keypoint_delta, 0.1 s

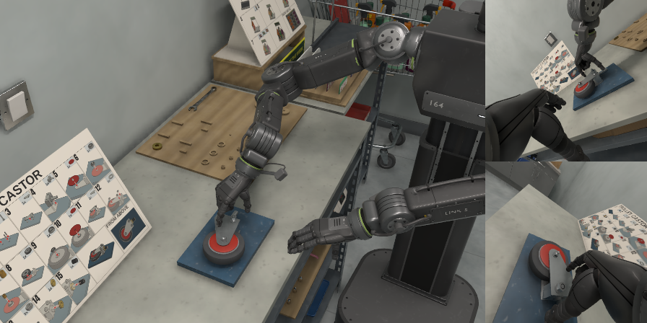R -23 865 910, 0 100 0, -82 0 -58, 49, tips 13 -3 105, 13 80 106, 5 36 62, -8 34 56, -18 33 50. L 152 821 761, -29 96 3, 95 29 -11, 81, tips 13 10 103, 18 -89 104, 3 -90 105, -11 -90 102, -24 -88 86. Base. Camera 938, 0 61 79, 100 0 0

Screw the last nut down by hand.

R500500499486500492512500510t500510500i500489500m500500499r500500499l500500500 L500500500 B500500500
